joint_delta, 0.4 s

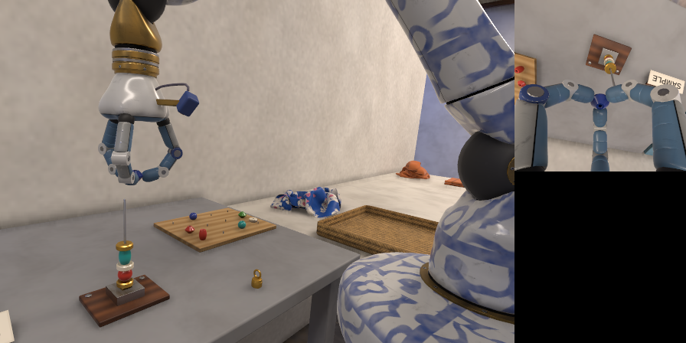R joints -37 27 16 88 -8 66 -34, 384 373 173, 0 1 -100, 1 100 1, 17, tips 0 -17 131, 14 8 132, -15 8 132. Torso joints 527. Base. Camera -72 486 272, 80 -58 -16, -57 -82 7

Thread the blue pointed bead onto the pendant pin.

R482513506493498494516485t500503499i494497496m505496497 B500500500
